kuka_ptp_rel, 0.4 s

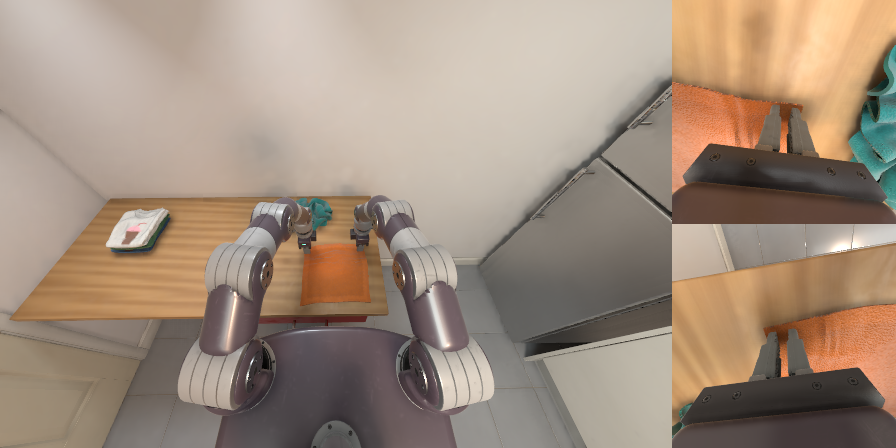R joints -10 68 23 52 0 38 -83, 550 -105 821, -1 0 -100, -100 -5 1, 15. L joints -8 61 35 48 0 37 -80, 537 126 821, -1 0 -100, 100 5 -1, 15. Torso joints 795. Base. Head 0 52. Camera 20 0 1664, 61 0 -79, 0 -100 0

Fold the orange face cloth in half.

R: PTP_REL {A1 0.04, A2 -3.53, A3 2.75, A4 3.88, A5 -0.03, A6 -3.15, A7 0.01}
R: GRIP(56.5)
L: PTP_REL {A1 0.01, A2 -3.39, A3 2.69, A4 3.27, A5 0.22, A6 -2.51, A7 -0.23}
L: GRIP(56.3)
